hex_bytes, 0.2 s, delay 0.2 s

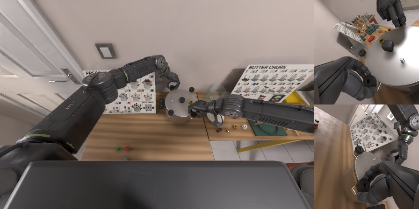R 203 513 256, 0 100 1, -76 -1 65, 28, tips 13 19 104, 20 60 105, 5 59 104, -8 35 48, -18 35 43. L 94 511 448, 0 100 0, -100 0 -3, 28, tips 14 -19 104, 20 -61 105, 4 -60 105, -8 -34 48, -18 -34 43. Base. Head 0 58. Camera 678, 0 85 53, 100 0 0

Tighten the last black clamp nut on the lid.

8018078038018033B08BC8007EA8008008257FE8008217FC80080080080080080081180F80D7EF7FF3B28D87FF8208008007EC8017FE7ED800800800800800800800800800800800800
